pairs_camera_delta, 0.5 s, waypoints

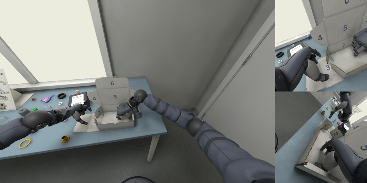R -88 179 613, -1 71 70, -100 5 -6, 30, tips 16 15 124, 15 77 126, 6 44 74, -10 40 66, -21 39 59. L -300 149 553, 39 62 68, 7 72 -69, 49, tips 15 -3 124, 15 -90 126, 6 -44 74, -10 -40 66, -21 -39 59. Base. Camera 551, 0 -76 -65

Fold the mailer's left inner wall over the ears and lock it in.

R: position x=+1 y=+11 z=+10 rotation rx=-0.4 ry=+1.3 rz=-1.1 grip=+10 thumb thumb_x=+1 thumb_y=-2 thumb_z=+1 index index_x=-1 index_y=+15 index_z=+0 middle middle_x=+0 middle_y=+0 middle_z=+1 ring ring_x=+0 ring_y=+0 ring_z=+0 little little_x=+0 little_y=+0 little_z=+0 | L: position x=+4 y=+13 z=+25 rotation rx=+0.1 ry=-0.8 rz=-2.5 grip=+1 thumb thumb_x=+0 thumb_y=+0 thumb_z=+0 index index_x=+0 index_y=+0 index_z=+0 middle middle_x=+0 middle_y=+0 middle_z=+1 ring ring_x=+0 ring_y=+0 ring_z=+0 little little_x=+0 little_y=+1 little_z=+0 | base forward=+0 left=+0 turn_left=+0.0
